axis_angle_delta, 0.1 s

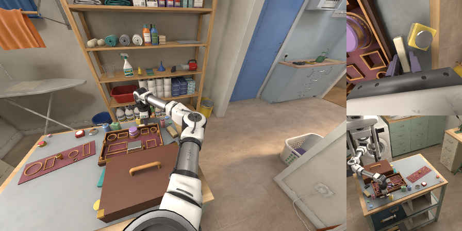R 861 5 33, 0 1 -100, 100 -3 0, 27. Base. Camera 253 -22 568, 76 -20 -62, -26 -97 0

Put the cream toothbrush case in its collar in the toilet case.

position: 0.0 0.0 0.0; rotation: -0.02 0.03 1.00 0.2; gripper: 0.9
base: 0.0 0.0 0.0
